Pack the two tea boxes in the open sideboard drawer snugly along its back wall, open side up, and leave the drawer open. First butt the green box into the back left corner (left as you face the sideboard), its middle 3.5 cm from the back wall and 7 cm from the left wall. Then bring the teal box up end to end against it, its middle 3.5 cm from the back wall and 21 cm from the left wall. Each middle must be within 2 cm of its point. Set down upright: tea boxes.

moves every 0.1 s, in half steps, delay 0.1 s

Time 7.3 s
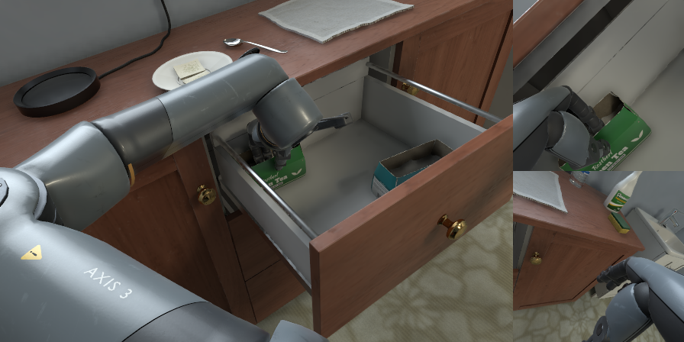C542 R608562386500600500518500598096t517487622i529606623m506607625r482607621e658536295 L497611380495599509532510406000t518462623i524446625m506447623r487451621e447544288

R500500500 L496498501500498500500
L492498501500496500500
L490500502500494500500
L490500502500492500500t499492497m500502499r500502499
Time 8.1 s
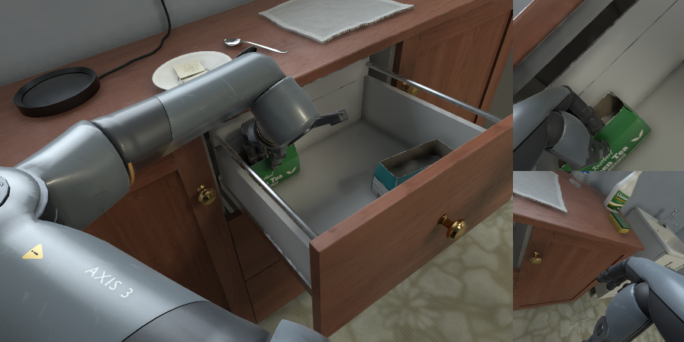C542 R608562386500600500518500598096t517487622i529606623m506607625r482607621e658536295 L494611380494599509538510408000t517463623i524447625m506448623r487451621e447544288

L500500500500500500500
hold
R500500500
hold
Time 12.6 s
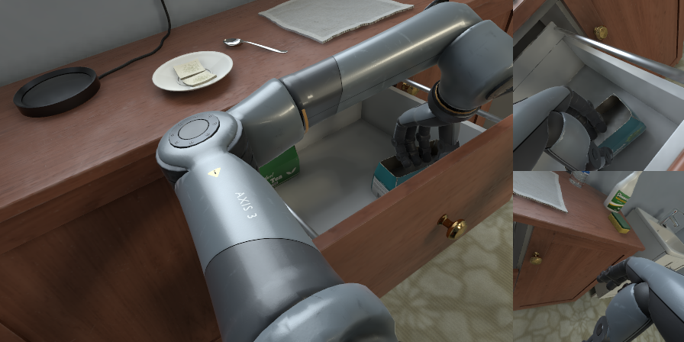C542 R608562386500600500518500598096t517487622i529606623m506607625r482607621e658536295 L563608365508598481528479406020t517472623i525435625m506435624r486435621e481558321

L501514496500500498500t499496500i500505500m500505500r500505500
L498506500t499497500i500505500m500505500r500505500
L498502502t500497500i500505500m500505500r500505500
L498502502t500496500i499505500m500505500r500505500
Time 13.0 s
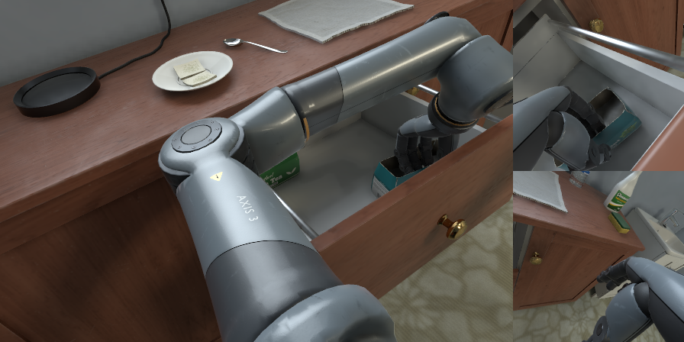C542 R608562386500600500518500598096t517487622i529606623m506607625r482607621e658536295 L564612364508598480528479406008t517467623i524442625m506443625r486442621e481560321

L498502502i499506500m500505500r500505500
L498502502t500496500i500501500m500504500r500504500
Lt500499500i500502499m500501500r500504500
L496498503t501495498i500503498m500500499r500505500
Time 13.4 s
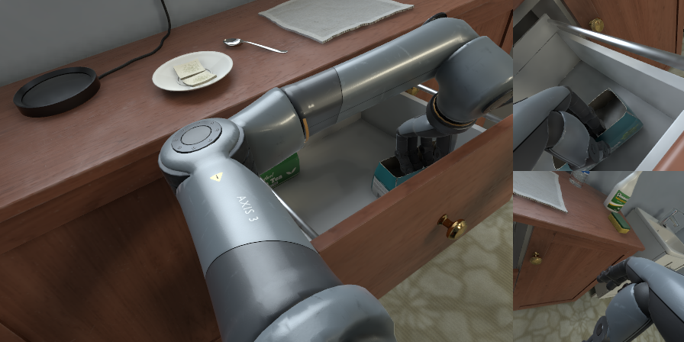C542 R608562386500600500518500598096t517487622i529606623m506607625r482607621e658536295 L564612365508598480528479406001t517465624i524446625m506447625r487447621e481560321

L486498512502498502500t501491497i500506498m500501499
L472498527507496503500t501490496
L454498542511496504500t501490497m500502499r500503499
L440500554513496506500t501490497i500505498m500502499
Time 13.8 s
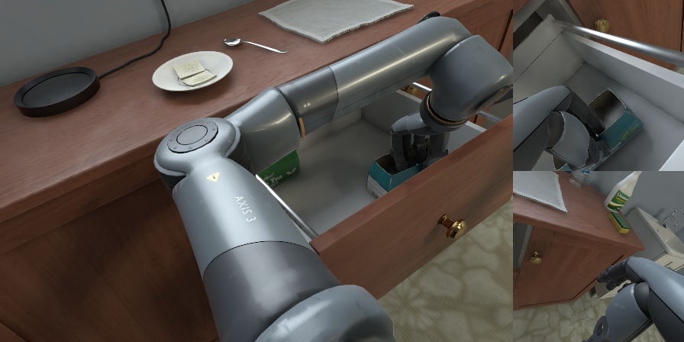C542 R608562386500600500518500598096t517487622i529606623m506607625r482607621e658536295 L559612369507598484530482406000t517464623i524447625m506448624r487451622e478559319

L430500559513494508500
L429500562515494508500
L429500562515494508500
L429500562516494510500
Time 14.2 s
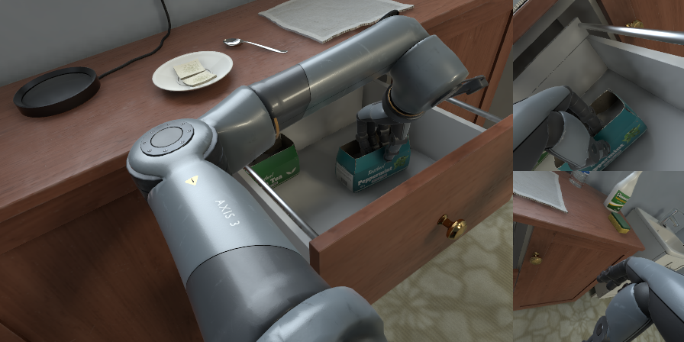C542 R608562386500600500518500598096t517487622i529606623m506607625r482607621e658536295 L546611381503600493534493406000t517463623i524447624m506448624r487451622e474557317

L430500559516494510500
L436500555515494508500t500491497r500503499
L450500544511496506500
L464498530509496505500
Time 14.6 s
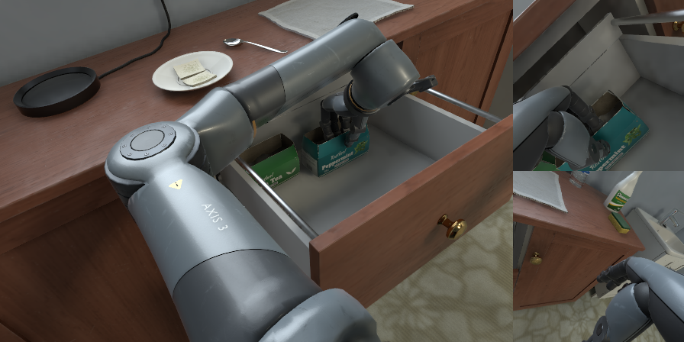C542 R608562386500600500518500598096t517487622i529606623m506607625r482607621e658536295 L531612394497600504538505408000t517463623i524447625m506448624r487451622e470556315

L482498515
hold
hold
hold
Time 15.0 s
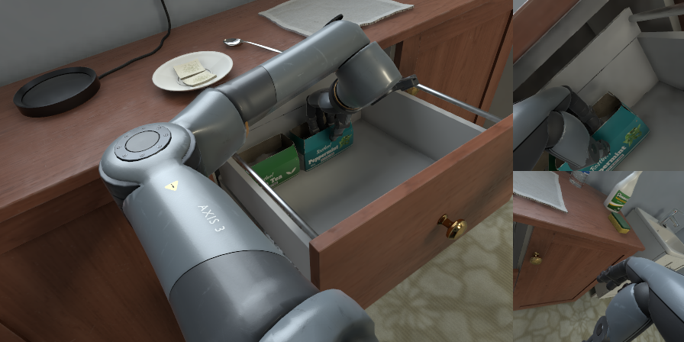C542 R608562386500600500518500598096t517487622i529606623m506607625r482607621e658536295 L526612399494600508539510409000t517463623i524446625m506448624r487452622e469555314

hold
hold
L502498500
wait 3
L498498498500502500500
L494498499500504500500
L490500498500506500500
